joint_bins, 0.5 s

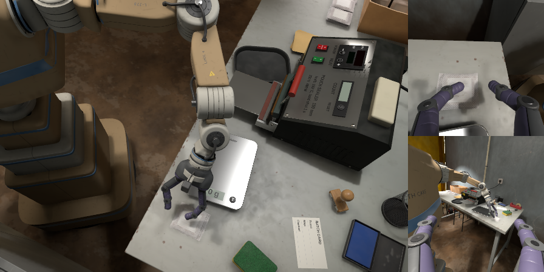R joints 37 45 -14 129 -55 31 160, 294 -82 301, -10 99 -7, 99 10 6, 126, tips 0 -74 146, 0 74 147. L joints 87 83 -103 90 -35 21 160, 442 461 47, 49 -44 -76, -58 -81 10, 40, tips 0 29 146, 0 -28 147. Torso joints 401. Camera 620 460 798, -44 13 -89, 19 98 4

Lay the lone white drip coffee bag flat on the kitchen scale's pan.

128 128 128 128 128 128 128 255 128 128 128 128 128 128 128 126 128 127 126 127 129 81 128 128 128 128 128 128 128
